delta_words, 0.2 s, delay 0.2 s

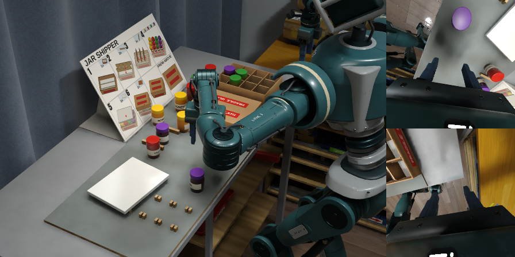R 417 995 1889, 0 100 0, 51 0 86, 60. L 33 1003 1360, -1 100 1, -98 -1 22, 58. Base. Camera 1120, 0 58 82, 100 0 0

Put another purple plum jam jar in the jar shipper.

R right 0 tipaway 0 L left 23 down 4 near 82 cw 2 open 3 B500500500
